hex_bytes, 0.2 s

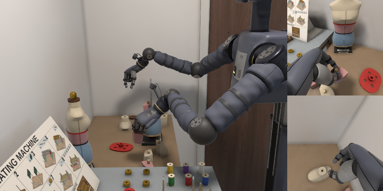R -100 419 1585, -15 97 -21, -81 0 59, 10, tips 15 29 124, 15 65 126, 6 43 74, -10 40 66, -22 39 60. L -46 514 1170, -36 84 41, 75 0 66, 0, tips 15 -37 124, 16 -59 125, 6 -45 63, -10 -43 56, -22 -42 51. Base. Camera 680, -1 29 96, 100 3 0

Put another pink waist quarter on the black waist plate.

800800800800800800E4A8008008008008008008008008008008008008008008008748F47BD7027F6990FFF800800800800800800800800800800800800800800800800800800
